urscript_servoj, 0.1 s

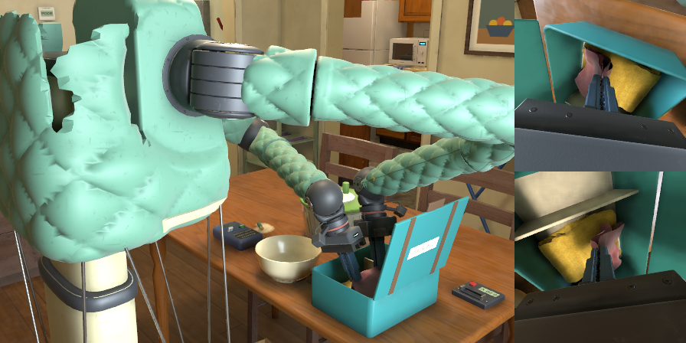R joints 84 47 -121 121 -108 85 83, 527 -268 106, -18 -35 -92, -3 -93 36, 3. L joints 63 8 -105 116 40 -71 116, 435 -265 106, 17 -36 -92, 3 93 -36, 4. Torso joints 819. Base. Camera -487 -1027 720, 60 74 -28, 77 -63 -1
servoj([1.4638, 0.8256, -2.1183, 2.1186, -1.8768, 1.4749, 1.4523]) # right
rq_move(249) # right
servoj([1.1034, 0.1438, -1.8310, 2.0181, 0.6906, -1.2331, 2.0259]) # left
rq_move(246) # left
set_torso([0.819])
set_base([0.000, 0.000, 0.0000])

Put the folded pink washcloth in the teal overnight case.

servoj([1.4628, 0.8238, -2.1176, 2.1193, -1.8808, 1.4721, 1.4513]) # right
rq_move(247) # right
servoj([1.1030, 0.1462, -1.8313, 2.0187, 0.6954, -1.2324, 2.0239]) # left
